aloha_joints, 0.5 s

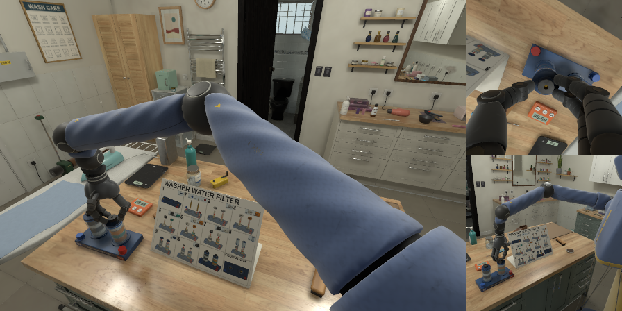R joints 100 -11 -113 63 -72 20 88, 826 276 160, 0 1 -100, 21 98 1, 33, tips 0 -29 176, 15 27 178, -15 27 178. Torso joints 800. Base. Camera 146 -24 780, 83 -22 -51, -25 -97 0
[1.747, -0.199, -1.965, 1.097, -1.253, 0.341, 1.534, 0.22, 0.000, -0.029, 0.176, 0.015, 0.027, 0.178, -0.015, 0.027, 0.178, 0.800, 0.000, 0.000, 0.000]

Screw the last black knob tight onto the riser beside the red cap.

[1.850, -0.242, -2.157, 1.145, -1.057, 0.501, 0.605, 0.22, 0.000, -0.029, 0.177, 0.015, 0.028, 0.178, -0.015, 0.028, 0.178, 0.800, 0.000, 0.000, 0.000]
